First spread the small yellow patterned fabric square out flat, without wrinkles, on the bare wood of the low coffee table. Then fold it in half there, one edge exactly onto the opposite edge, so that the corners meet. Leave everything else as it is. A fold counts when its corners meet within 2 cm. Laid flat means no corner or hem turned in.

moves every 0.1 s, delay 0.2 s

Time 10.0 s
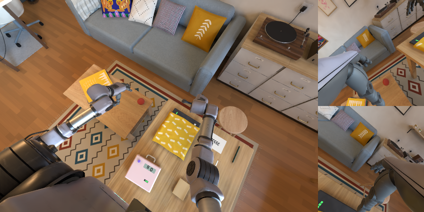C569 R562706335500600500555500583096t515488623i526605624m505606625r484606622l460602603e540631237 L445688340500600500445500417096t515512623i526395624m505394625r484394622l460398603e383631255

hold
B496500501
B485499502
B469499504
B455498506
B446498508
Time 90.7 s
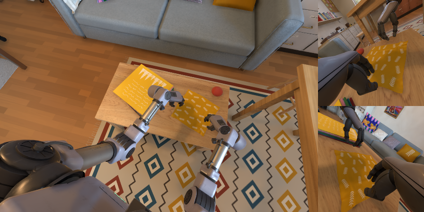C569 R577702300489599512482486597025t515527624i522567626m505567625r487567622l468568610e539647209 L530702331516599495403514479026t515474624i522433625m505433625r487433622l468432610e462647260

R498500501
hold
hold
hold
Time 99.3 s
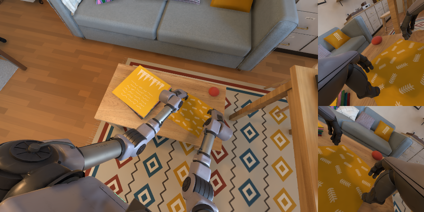C569 R584714313492599512535492593052t515513625i523580626m505581626r486580622l465581610e537642222 L541714343515599497427509432052t515487624i524419625m505419625r486420622l465419609e475641265

R500510500498500501500 L500510500499499502500
R500507499 L499507499
hold
R500502501 L501501501
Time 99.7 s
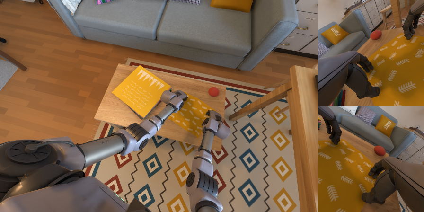C569 R584720313490599508537496593052t515513625i523580626m505581626r486580622l465581610e541639226 L541720343511599494429504430052t515487624i524419625m505419625r486420622l465419609e477638270

R502502504 L502501504
R504502507t499501500 L504501506
R506502509500500500500 L505501508500500500500
R506502510t499503500 L506501509
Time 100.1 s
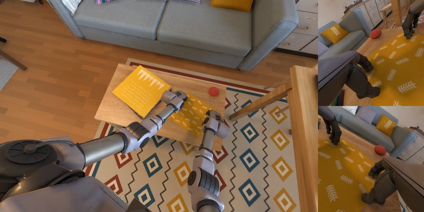C569 R585721314490599507537497593054t516511625i523580626m505580626r486580622l465581610e542638228 L541721344511599494429503430053t515488624i524419625m505419625r486420622l465419609e478637271

R506502509t499504500 L506501509
R505502507m500501500 L504501506
R503502505 L502501503t499498500
R501500502 L501499501
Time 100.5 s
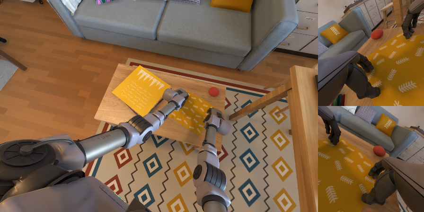C569 R587721318490599507537497593053t515512625i523580626m505580626r486580622l465581610e547632234 L543721347511599493429503430054t515488624i524419625m505420625r486420622l465419609e481632277

R499495500502500499500t500503500 L500494500501500499500t499498500
R498489497503500499500 L499489498502501498500t500499500
R495485494504499499500t501500500 L497486494503502497500
R493485490504498499500t500499500 L494485491503502497500t501500500
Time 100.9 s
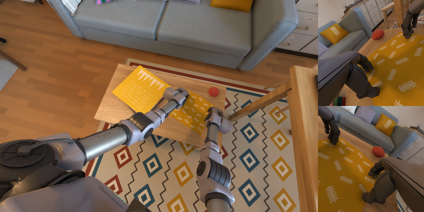C569 R588720319490599508537496593051t514514625i523580626m505581625r486580622l465581610e548631235 L544719349511599494429504430052t514486624i524419625m505419625r486420622l465419609e482631278

R492487488503497499500t500498500 L492486488502502497500
R493490490502498499500 L493490490501502498500
Rt500499500 L496496495
R500499500
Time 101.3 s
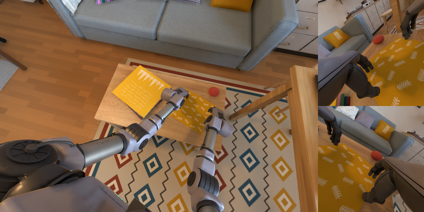C569 R586714316491599512534491594051t515514625i523580626m505581625r486580622l465581610e541639225 L542713345515599497427509432052t515486624i524419625m505419625r486420622l465419609e476639268

L501499502
hold
hold
hold
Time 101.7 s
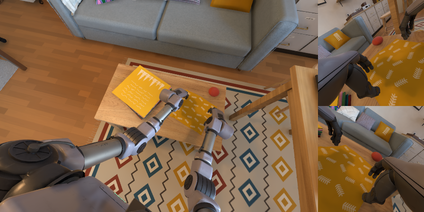C569 R585712315492599513534490594052t515513625i523580626m505581625r486580622l465581610e539641223 L541712344516599497427510433052t515486624i524419625m505419625r486420622l465419609e475641266

R499501499 L499500499
hold
hold
L500501499
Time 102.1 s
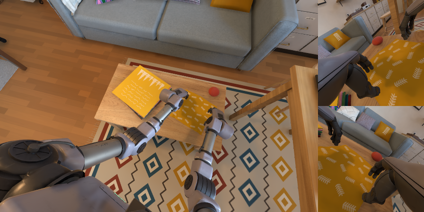C569 R585713315492599513534490594052t515513625i523580626m505581625r486580622l465581610e539641223 L541712344516599497427510433052t515486624i524419625m505419625r486420622l465419609e475641266

hold
R500501500 L500502500
R500507499498501501500 L499508499499498501500
R500514499497503501500 L499514499498496503500
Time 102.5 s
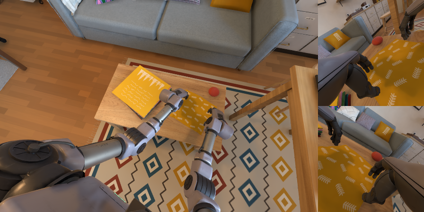C569 R585713315492599513534490594052t515513625i523580626m505581625r486580622l465581610e539641223 L541713344515599497427510433052t515486624i524419625m505419625r486420622l465419609e475641265

R500516500497502501500 L500516499498497503500
R500514500497501501500 L501514500498499502500
R501511501497500501500 L500512500498500502500
R500509500 L500508501
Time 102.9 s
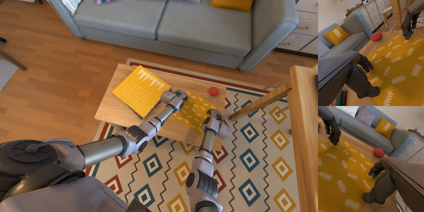C569 R585718314491599510536494593052t515513625i523580626m505581625r486580622l465581610e540639226 L541718343512599495429505430052t515486624i524419625m505419625r486420622l465419609e476639267

L499504500499500501500
L499502499t499500500
hold
hold
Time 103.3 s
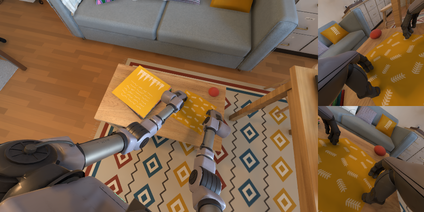C569 R585721314490599507536497593053t515513625i523580626m505581625r486580622l465581610e543637228 L541721343511599493429503430052t516487624i524419625m505419625r486420622l465419609e478637271

R500503502500500500500t500502500i500498500m500498500r500498500 L501502501t499498500i500502500m500502500r500502500l500502500
R501503504t500505500i500495500m500495500r500495500l501496500 L503502503t499495500i500505500m500505500r500505500l501505500
R502503505t500505500m500495500 L505502504l501505500
R501503505i499494500m500495500r500495500 L505502504t500495500i500505500m500505500r500505500l501505500
R501503504t500505500i499494500m500495500r500495500l501497500 L504502503t500495500i500505500m500505500r500505500l501505500
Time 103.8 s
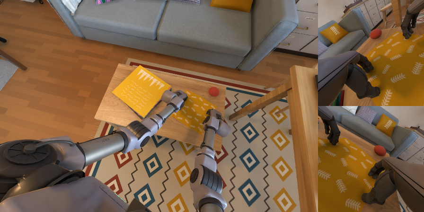C569 R586721316490599507536497593051t515512624i523578626m505578625r486578622l465580610e544636230 L542721344511599493429503430050t515487624i523421625m505422625r486422622l465421609e479636272

R500503503i499494500m500495500r500495500l501496500 L503502502i500505500m500505500r500505500l501505500
R500503503t500505500i499494500m500495500r500495500 L502502501t500495500i500505500m500504500r500505500l501505500
R499503503t500506500i499494500m500495500r500495500l501496500 L502502501t500495500i500505500m500504500r500505500l501505500
Ri499494500m500495500r500495500l501496500 L502503500t500495500i500505500m500504500r500505500l501505500
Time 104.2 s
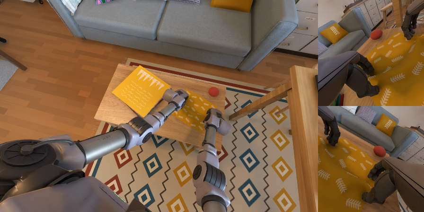C569 R587721318490599507536497593042t515514625i523571626m505571625r487572622l466575610e546633233 L544721346510599493429502430040t515483624i523428625m505429625r487428622l467428609e481633276

R498503501t499506500i499494500m500495501r500495500l501496500 Lt500495500i500505500m500504500r500505500l501505500
Rt499507499i499494499m500495500r500495500l501496500 L500503498t500494500i500505500m500504500r500505500l501505500
Rt500507500i499493500m500495500r500495500l501495500 Lt500494500i500505500m500504500r500505500l501505500
Rt500507500i499494500m500495500r500495500l501495500 Lt500493500i500505500m500504500r500505500l501505500
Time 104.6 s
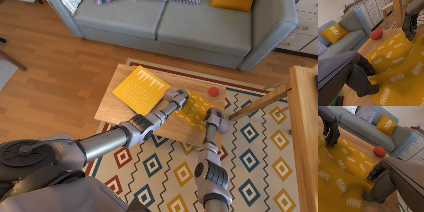C569 R587721319490599507536497593032t515517625i522563626m505565625r488566622l467570610e547631235 L544721346510599493429502430032t515481625i522434625m505434625r488434622l468434609e482632277

Ri500495500m500495500r500495500l501494500 Lt500493500i500505500m500504500r500505500l501505500
Rt500507500i499493500m500495500r500495500l501494500 Lt500493499i500505500m500504500r500505500l501505500
Rt500507500i499494500m500495500r500495500l501494500 Lt500492499i499505500m500504500r500505500l501505500
Rt500507500i499493499m500495500r500495500l501494500 Lt500493500i499505500m500504500r500505500l501505500
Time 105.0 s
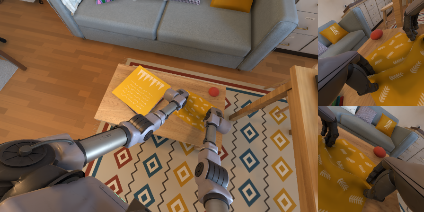C569 R587721319490599507536497593019t515523625i521556626m505558625r488559622l468564610e547631235 L545721346510599493429502430022t515476625i522440625m505438625r488440622l469440609e482632277

Rt500507499i500495498m500495500r500495500l501494500 Lt500495500i499506500m500504501r500505500l501505500
Rt500507500m500495500r500495500l501493500 L499502498t500495500i499506499m500504500r501506500l501505500
Rt500507500m500495500r500495500l501493499 Lt500494500i499506499m500505500r501506500l501505500
Rt500503499i500501500m500500501r500495500l501494499 Lt500494500i500505499m500505500
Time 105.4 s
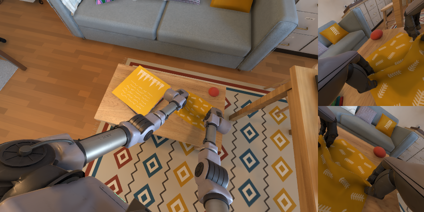C569 R587721319490599507536497593004t515530625i520547624m505552625r489553622l470556610e547631235 L545721346511599493429503430009t515469625i521446626m505444625r489447622l471447609e482632277

Rt500510497i500498499m500498499 Lt500494500
Rt501515495i500495498m500497498 Lt500493499m500504500
Rt501519494i500494497m500496498 Lt500496499i500502499m500501500
Lt500490497i500505498m500502499
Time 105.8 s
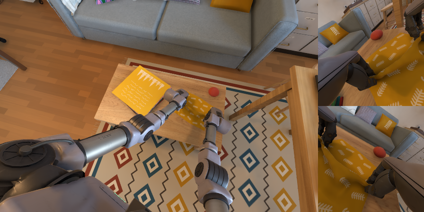C569 R587721319490599507536497593000t515531625i520545624m505549625r489547622l472549609e547631235 L545720346511599493429503430000t515465625i521450625m505449625r489452622l472451610e482632277

Lt501484495i499508497m500503498
Lt502481493i499509496m500504498
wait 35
R500491498503498500500 L498491499501501498500
R501477498505497500500 L497477501502503495500
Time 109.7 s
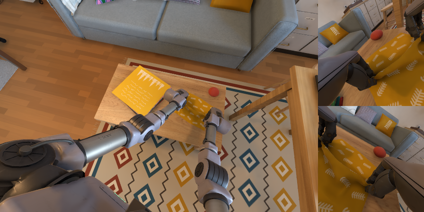C569 R587721319490599507536497593000t515533625i520545624m505546624r489547622l472548609e547631235 L545721346511599493429503430000t515465625i521451625m505450625r489453622l472451609e482632277

R502465499508496500500 L498465502503504492500
R504459502510496500500 L499459505504504491500
R506457506510497499500 L503457508505503491500
R507457507509498498500 L505457509505502492500
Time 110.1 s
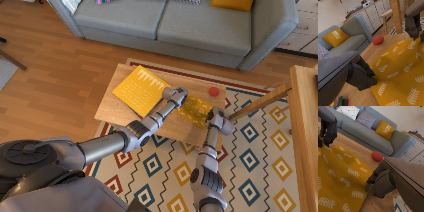C569 R587712319490599513533491594000t514533625i520545624m505546624r489547622l472548609e543637228 L544712347517598495427509432000t515465625i521451625m505451625r489453622l472451609e477637271

R506464507508498499500t502517495 L505463508505502493500
R505471506507498499500 L504471507504501494500
R503484504 L502484504
R501493502502500500500
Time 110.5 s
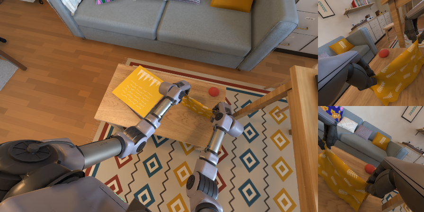C569 R589695322491596526529478593000t514533625i520545624m505546624r489547622l472548609e541641223 L546695350528596502427523436000t515465625i521451625m505451625r489453622l472451609e474641266

hold
R500501499
hold
hold
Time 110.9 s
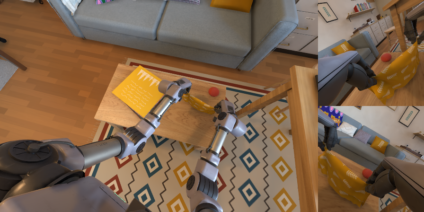C569 R590691323491595530529474592000t514533625i520545624m505547624r489547622l472548609e541641223 L547691351530595504427526437000t515465625i521451625m505451625r489453622l472451609e474641266

R501500501 L501499502
R502500501
hold
hold
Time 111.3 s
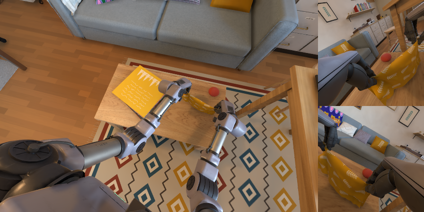C569 R590691323491595530529474592000t514533625i520545624m505547624r489547622l472548609e541641223 L547691351530595504427526437000t515465625i521451625m505451625r489453622l472451609e474641267

L500500500
hold
hold
hold
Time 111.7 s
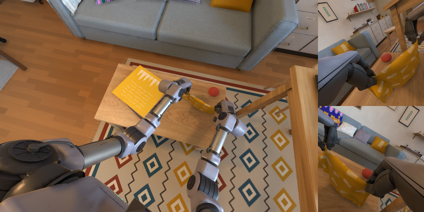C569 R590691323491595530529474592000t514533625i520545624m505547624r489547622l472548609e541641223 L547691352530595504427526437000t515465625i521451625m505451625r489453622l472451609e474641267

hold
hold
hold
hold
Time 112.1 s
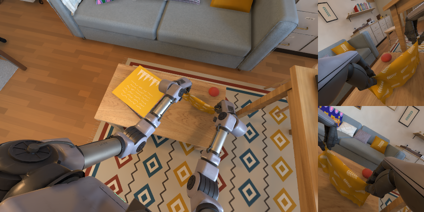C569 R590691323491595530529474592000t514533625i520545624m505547624r489547622l472548609e541641223 L547691352530595504427526437000t515465625i521451625m505451625r489453622l472451609e474641267

hold
hold
hold
hold
hold
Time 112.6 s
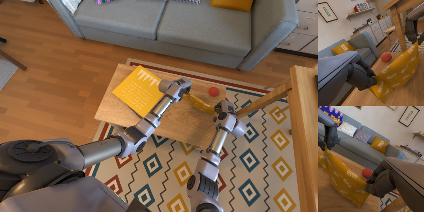C569 R590691323491595530529474592000t514533625i520545624m505547624r489547622l472548609e541641223 L547691352530595504427526437000t515465625i521451625m505451625r489453622l472451609e474641267

hold
R496508493504500499500 L495509494503500497500
R491517486508500497500 L490518487505500493500
R486526477510500496500 L484526478507500492500
R483529474510500496500 L482528474508500492500
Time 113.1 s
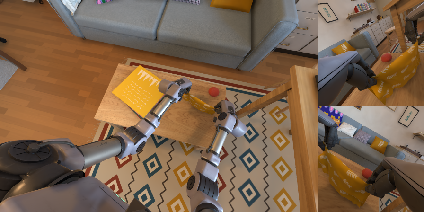C569 R590692323491595531528472592000t514533625i520545624m505547624r489547622l472548609e540641221 L547691351532595505427528437000t515465625i521451625m505451625r489453622l472451609e473642265

R484528474510501497500 L483529475508500492500
R485526476509501497500 L484527477507500493500
R484526476509500496500 L483526476506500493500
R483525474508500496500 L482525474506499494500
